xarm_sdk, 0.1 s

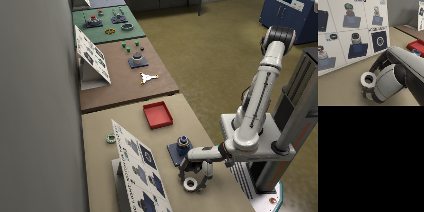R 423 369 33, 25 36 -90, 83 -56 0, 33, tips 22 30 176, 22 104 178, 9 64 89, -14 60 80, -31 60 73. Base. Camera 553 853 904, 0 -74 -67, -100 2 -2
arm.set_servo_cartesian([423.4, 369.0, 32.8, 180.0, -25.9, 55.8])
arm.set_gripper_position(207)
arm.move_thumb(21.9, 29.5, 176.3)
arm.move_index(21.6, 103.6, 178.2)
arm.move_middle(8.9, 64.4, 89.3)
arm.move_ring(-14.0, 60.2, 79.9)
arm.move_little(-31.2, 59.9, 72.5)
base.move(0.0, 0.0, 0.0)

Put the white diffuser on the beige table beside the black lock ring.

arm.set_servo_cartesian([422.9, 369.3, 34.0, 180.0, -25.8, 55.8])
arm.set_gripper_position(213)
arm.move_thumb(21.7, 28.9, 176.4)
arm.move_index(21.6, 105.2, 178.2)
arm.move_middle(8.9, 64.5, 89.3)
arm.move_ring(-14.2, 60.5, 79.8)
arm.move_little(-30.7, 59.9, 72.4)
base.move(-0.1, -0.1, 0.0)
